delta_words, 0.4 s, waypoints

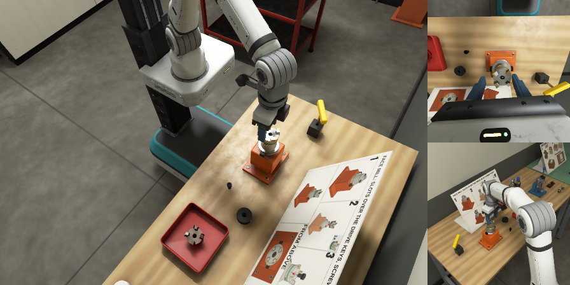R 100 659 458, 0 100 0, 53 0 85, 58. Base. Camera 864, -7 84 54, 100 8 0

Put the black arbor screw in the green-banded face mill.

R left 75 down 33 near 44 ccw 22 close 27 B500500500
